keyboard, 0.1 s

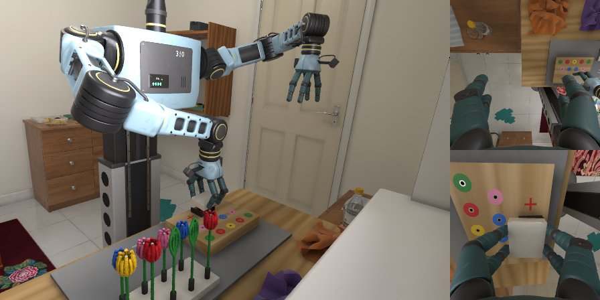R -31 367 762, -2 99 11, -76 -9 64, 49, tips 19 -30 130, 19 36 131, -19 35 131, -19 -31 131. L 265 60 919, 0 100 0, -65 0 -76, 112, tips 19 66 131, 19 -66 131, -19 -66 131, -19 66 131. Base. Camera 465, 2 27 96, 100 -7 0

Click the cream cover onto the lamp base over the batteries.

R> f3 x15
